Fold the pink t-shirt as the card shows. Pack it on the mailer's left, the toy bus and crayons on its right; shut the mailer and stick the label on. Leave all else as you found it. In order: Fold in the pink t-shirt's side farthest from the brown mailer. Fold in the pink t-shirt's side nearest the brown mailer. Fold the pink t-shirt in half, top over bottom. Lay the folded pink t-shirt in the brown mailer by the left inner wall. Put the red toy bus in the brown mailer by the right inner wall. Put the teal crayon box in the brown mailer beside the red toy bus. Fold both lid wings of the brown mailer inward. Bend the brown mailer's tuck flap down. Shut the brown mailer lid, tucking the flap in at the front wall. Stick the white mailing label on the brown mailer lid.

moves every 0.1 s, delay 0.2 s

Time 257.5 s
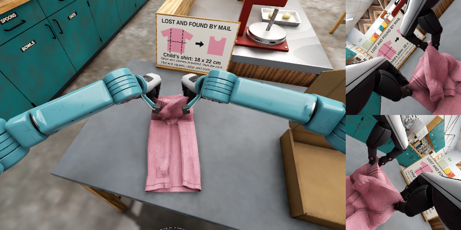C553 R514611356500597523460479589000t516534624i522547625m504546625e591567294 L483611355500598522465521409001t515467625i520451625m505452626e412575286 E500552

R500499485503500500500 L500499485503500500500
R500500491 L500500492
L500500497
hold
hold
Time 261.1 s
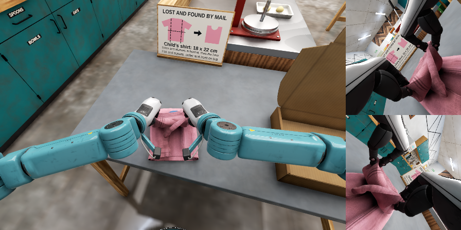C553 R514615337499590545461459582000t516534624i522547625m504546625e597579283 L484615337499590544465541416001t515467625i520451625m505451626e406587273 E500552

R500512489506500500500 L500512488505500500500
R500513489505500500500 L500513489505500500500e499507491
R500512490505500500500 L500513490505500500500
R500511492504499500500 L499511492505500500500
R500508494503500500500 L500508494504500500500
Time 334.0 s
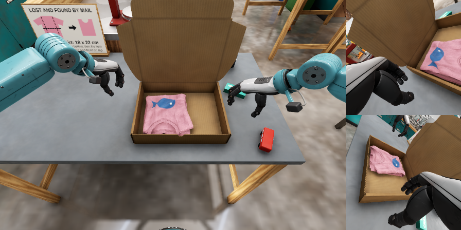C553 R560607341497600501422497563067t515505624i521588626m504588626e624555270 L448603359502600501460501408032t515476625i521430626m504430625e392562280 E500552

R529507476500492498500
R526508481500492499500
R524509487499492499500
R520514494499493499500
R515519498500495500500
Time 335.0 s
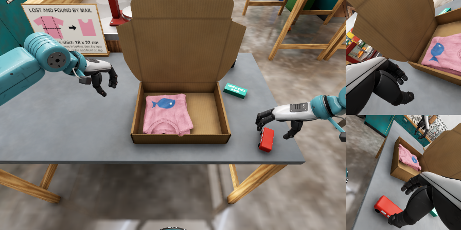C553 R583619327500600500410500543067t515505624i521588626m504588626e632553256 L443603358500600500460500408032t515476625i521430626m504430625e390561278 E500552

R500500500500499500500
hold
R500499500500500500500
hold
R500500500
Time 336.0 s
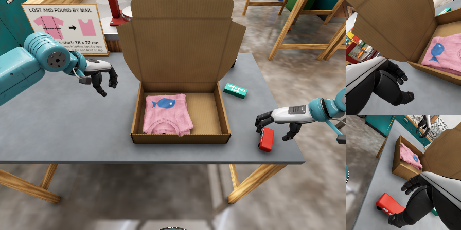C553 R584622327500600500409500542067t515505624i521588626m504588626e631554256 L443603358500600500460500409032t515476625i521430626m504430625e390561278 E500552

R501513501e498502504
R501512500
R500512500
R500511500
R500510500
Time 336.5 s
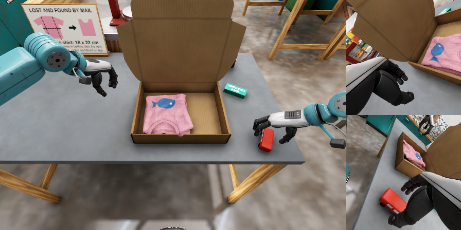C553 R585628328500600500409500542067t515505624i521588626m504588626e630556258 L443603358500600500460500409032t515476625i521430626m504430625e390561278 E500552

R500506500
R500503500
hold
hold
R500500500500499500500t500502500m500499500
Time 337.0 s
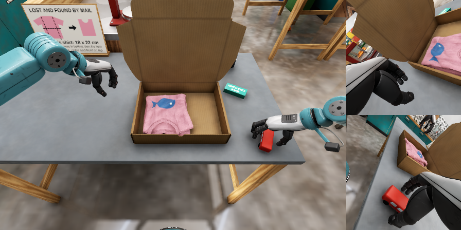C553 R585632328500600500409500542067t515505624i521588626m504588626e629558259 L443603358500600500460500409032t515476625i521430626m504430625e390561278 E500552

Rt500507500i500495500m500493500
Rt500512500i500490500m500488500
Rt500511500i500490500m500488500
Rt500511500i500489500m500487500
Rt500510500i500487500m500488500
Rt500510500i500491500m500494500
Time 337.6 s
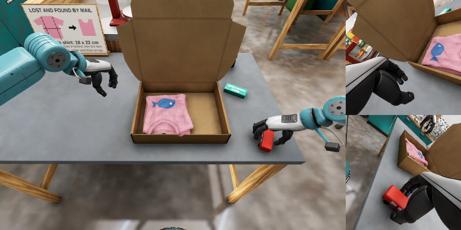C553 R585632328500600500409500541048t515515625i521579626m504578626e629558259 L443603358500600500460500409032t515476625i521430626m504430625e390561278 E500552

Rt500499500i500493500
Rt500503499i500497499m500497499
Rt501510498i499493498m500495498
Rt502517496i499491497m500494498
hold
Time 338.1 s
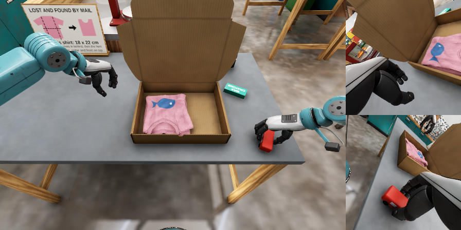C553 R585632328500600500409500541033t515520625i522569626m504569626e629558259 L443603358500600500460500409032t515476625i521430626m504430625e390561278 E500552

Rt501518496i500490497m501493498
Rt501517496i500489497
hold
hold
hold
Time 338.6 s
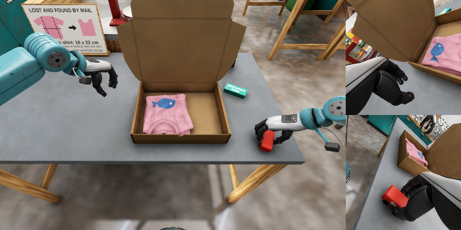C553 R585633328500600500409500541031t515522624i521568625m504568625e629558259 L443603358500600500460500409032t515476625i521430626m504430625e390561278 E500552

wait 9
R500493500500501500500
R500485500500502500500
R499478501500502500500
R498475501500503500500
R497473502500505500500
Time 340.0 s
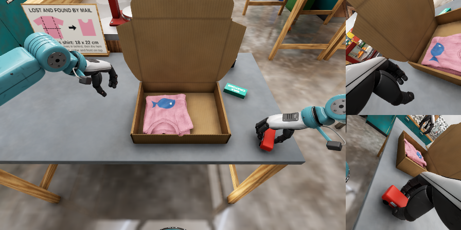C553 R585630328500600500409500542031t515522624i522568625m505568626e630556258 L443603358500600500460500409032t515476625i521430626m504430625e390561278 E500552

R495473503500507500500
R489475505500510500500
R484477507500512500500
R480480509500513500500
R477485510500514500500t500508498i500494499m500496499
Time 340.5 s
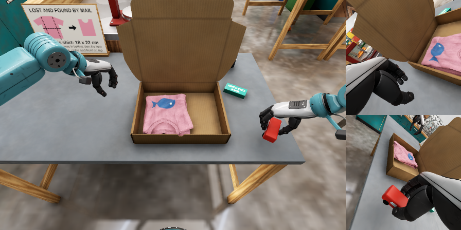C553 R582616329500600500415500552031t515522624i522568625m505568626e632551256 L443603358500600500460500409032t515476625i521430626m504430625e390561278 E500552

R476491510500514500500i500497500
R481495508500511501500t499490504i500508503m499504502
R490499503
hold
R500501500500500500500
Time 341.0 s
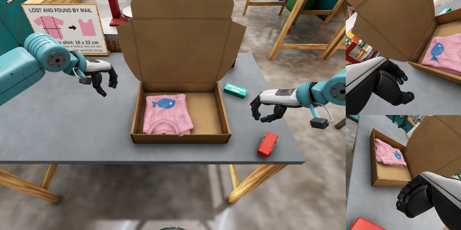C553 R571609334500600500429500570006t516538621i521558623m504561624e630551260 L443603358500600500460500408032t515476625i521430626m504430625e390561278 E500552

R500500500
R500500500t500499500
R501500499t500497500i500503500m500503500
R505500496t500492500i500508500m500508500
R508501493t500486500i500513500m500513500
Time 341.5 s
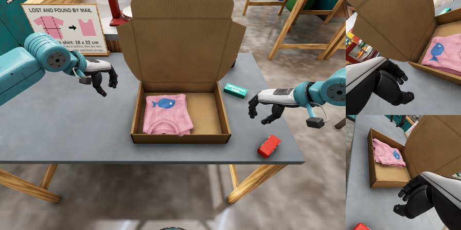C553 R570609334500600500430500571021t515529625i521565626m504565625e630552261 L443603358500600500460500409032t515476625i521430626m504430625e390561278 E500552

R512503490500501500500t500483500i500516500m500516500
R514504487
R515505487500501500500
R514507488500501500500
R513508489
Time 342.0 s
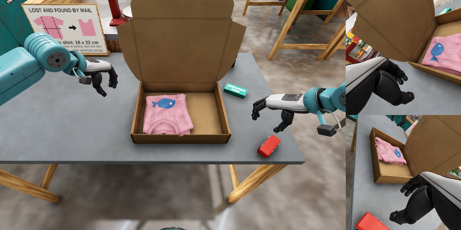C553 R576610329500600500430500572057t515511625i521583626m504583625e633550255 L443603358500600500460500409032t515476625i521430626m504430625e390561278 E500552

R511509490
R510510491500501500500
R508512492
R508514493
R507516494
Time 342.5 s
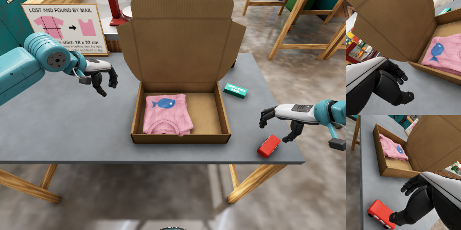C553 R582615324500600500432500573060t515509625i521584626m504584625e635547249 L443603358500600500460500409032t515476625i521430626m504430625e390561278 E500552

R505519495
R503519497
R501519499
R501518500
R501518500
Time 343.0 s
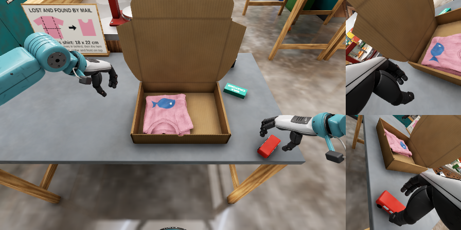C553 R585624321500600500432500573060t515509625i521584626m504584625e635548247 L443603358500600500460500409032t515476625i521430626m504430625e390561278 E500552

R500517500
R500514500
R500510500
hold
hold
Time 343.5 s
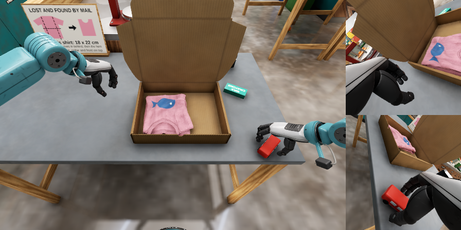C553 R585633321500600500432500573060t515509625i521584626m504584625e634552249 L443603358500600500460500409032t515476625i521430626m504430625e390561278 E500552

R500500500
hold
Rt500505500i500497500m500496500
Rt500506500i500496500m500495500
Rt500506500i500495500m500495500
Rt500505500i500495500m500495500
Rt500504500i500495500m500495500
Rt500504500i500495500m500495500
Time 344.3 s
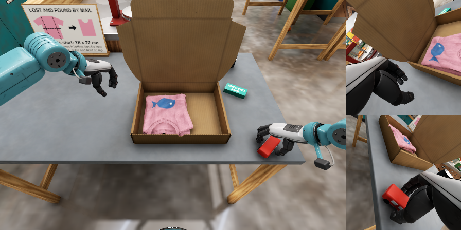C553 R585633321500600500432500573051t515514625i521580626m504580626e634553250 L443603358500600500460500409032t515476625i521430626m504430625e390561278 E500552

Rt500504500i500495500m500495500
Rt500504500i500494500m500495500
Rt500504500i500494500m500495500
Rt500505500i500494500m500494500
Rt500500499i500497500m500494500
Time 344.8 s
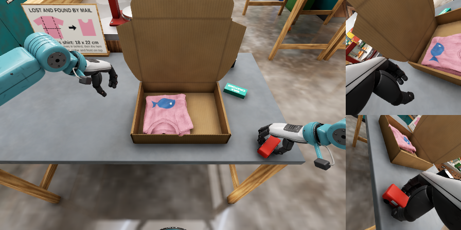C553 R585633321500600500432500573037t515520625i521572626m504572626e634553250 L443603358500600500460500409032t515476625i521430626m504430625e390561278 E500552

Rt500507499i500496499m500498499
Rt501517496i500491497m501497498
Rt502526493i500486496m501495497
Rm500493497
Rt502524493i499484495m500491497
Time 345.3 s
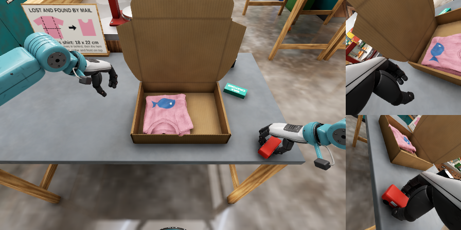C553 R585633321500600500432500573032t515522624i521568625m504569625e634553250 L443603358500600500460500409032t515476625i521430626m504430625e390561278 E500552

hold
hold
hold
hold
hold
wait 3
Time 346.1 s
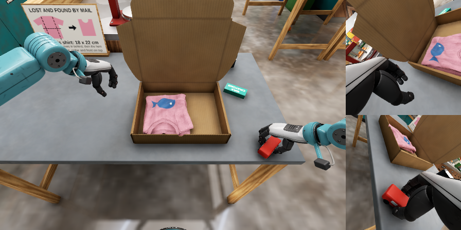C553 R585634321500600500432500573030t515523624i521568625m504569625e634553250 L443603358500600500460500409032t515476625i521430626m504430625e390561278 E500552

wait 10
R500497500
R500494500
R500493500
R500494500
R500494500
R500494500
R500494500
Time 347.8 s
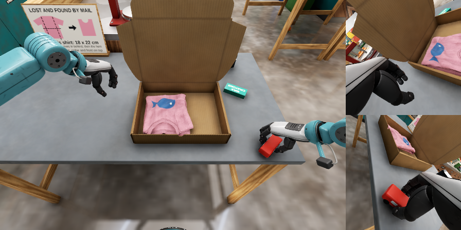C553 R585631321500600500432500573030t515523624i521568625m504569625e634551249 L443603358500600500460500409032t515476625i521430626m504430625e390561278 E500552

R500494500
hold
hold
hold
R500497502
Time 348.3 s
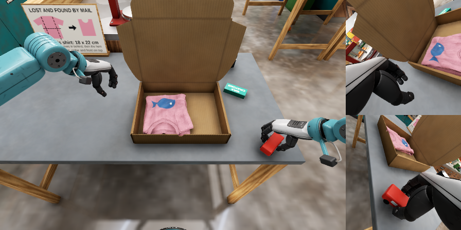C553 R585628321500600500432500573030t515523624i521568625m504569625e635550248 L443603358500600500460500409032t515476625i521430626m504430625e390561278 E500552

R499494504500501500500
R498491506500502500500
R496489507500502500500
R495488509500502500500
R494487510500502500500
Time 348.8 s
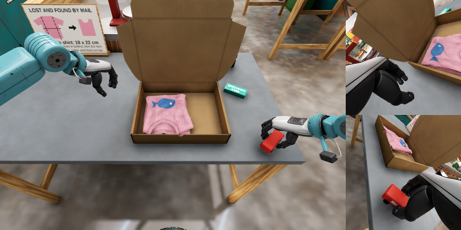C553 R584626323500600500433500574030t515523624i521568625m504569625e634550249 L443603358500600500460500409032t515476625i521430626m504430625e390561278 E500552

R493486510500503500500
R491486511500503500500
R490488512500504500500
R489489512500506500500
R487489511500507500500
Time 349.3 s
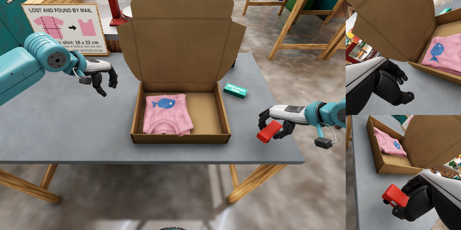C553 R580619329500600500437500577030t515523624i521568625m504569625e633551252 L443603358500600500460500409032t515476625i521430626m504430625e390561278 E500552

R485490511500507500500
R483491511500507500500
R483492511500507500500e494502515
R482493511501507500500e493502516
R482495511501507500500e491508515
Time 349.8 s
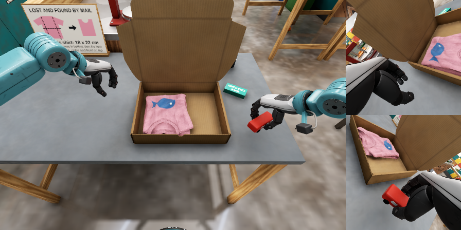C553 R572614334500600500447500585030t515523624i521568625m504569625e631553258 L443603358500600500460500408032t515476625i521430626m504430625e390561278 E500552

R482497510500507500500e490509515
R483499510500507500500
R482499510500507500500
R482499510500507500500
R482499511500507500500
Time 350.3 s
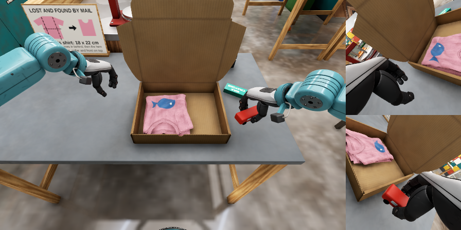C553 R563612340500600500459500591030t515523624i521568625m504569625e626557266 L443603358500600500460500409032t515476625i521430626m504430625e390561278 E500552

R481499511500507500500
R481499510501507500500
R481499509501507500500
R481500509500507500500
R480500508500507500500
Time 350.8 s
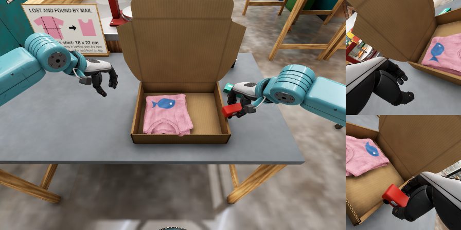C553 R553612345500600500471500596030t515523624i521568625m504569625e618562275 L443603358500600500460500408032t515476625i521430626m504430625e390561278 E500552

R480500506500507500500
R480500505500507500500
R479502505500507500500
R477504504500507500500
R478507503500507500500e480506513
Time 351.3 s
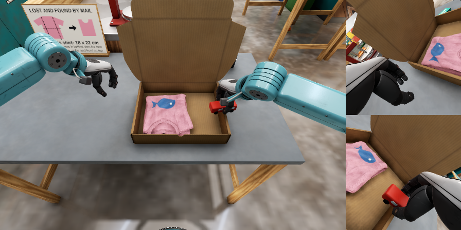C553 R542612349500600500484500599030t515523624i521568625m504569625e609566283 L443603358500600500460500408032t515476625i521430626m504430625e390561278 E500552

R480509502500506500500
R486510502501506500500
R491511501501505500500
R496514500
R498517500
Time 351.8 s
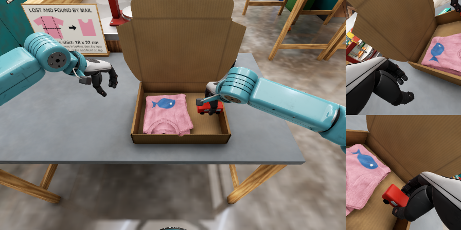C553 R533616350500600500496500600030t515523624i521568625m504569625e599569288 L443603358500600500460500409032t515476625i521430626m504430625e390561278 E500552

R499518500500500500500
R499518500
R499517500
R500515500500501500500
R500513499
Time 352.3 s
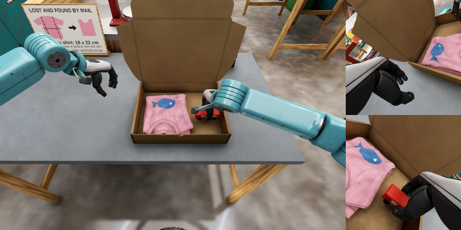C553 R532625350500600500497500600030t515523624i521568625m504569625e596574287 L443603358500600500460500409032t515476625i521430626m504430625e390561278 E500552

R500510500t503524493
R500506500
hold
hold
hold
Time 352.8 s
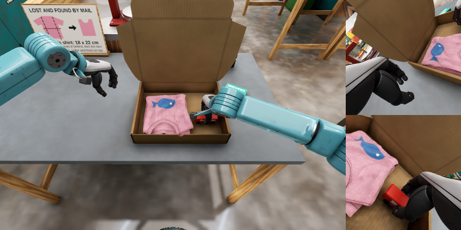C553 R532630350500600500498500600030t516523624i521568625m504568625e595576286 L443603358500600500460500409032t515476625i521430626m504430625e390561278 E500552

R500500500
R500502500
R500503500
R500504500
R500504500
R500503500
R500503500
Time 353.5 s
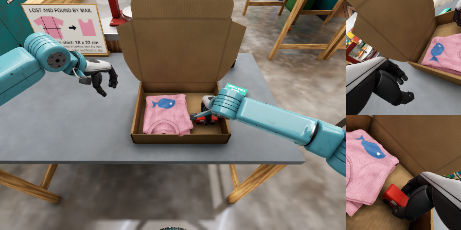C553 R532632350500600500498500600030t516523624i521568625m504568625e594577286 L443603358500600500460500409032t515476625i521430626m504430625e390561278 E500552

R500503500
R500503500
R500503500
R500503500
R500500500
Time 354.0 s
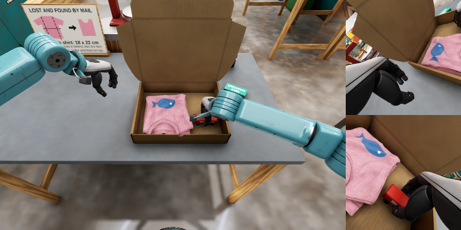C553 R532633350500600500498500600030t516523624i521568625m504568625e594578286 L443603358500600500460500409032t515476625i521430626m504430625e390561278 E500552

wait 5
Rt501517496i500489497m500494498
Rt500505499i500497499m500498499
Rt500499500i500501500m500501500
Rt500499500i500501500m500501500
Rt500498500i500502500m500502500
Rt500498500i500502500m500503500
Rt500494500i500507500m500507500
Rt500490500i500512500m500511500
Rt500486500i500516500m500515500
